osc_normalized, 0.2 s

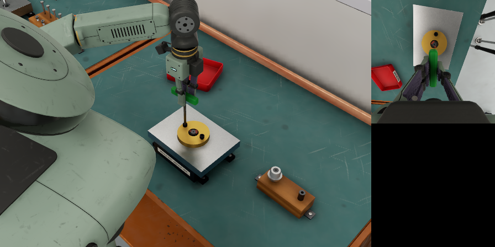R 603 5 194, -1 0 -100, -99 13 1, 14. Base. Camera -151 -450 1006, 60 36 -72, 51 -86 -1

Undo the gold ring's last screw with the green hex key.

[0.002, 0.000, 0.013, 0.002, 0.004, 0.476, 1.00, 0.000, 0.000, 0.000]
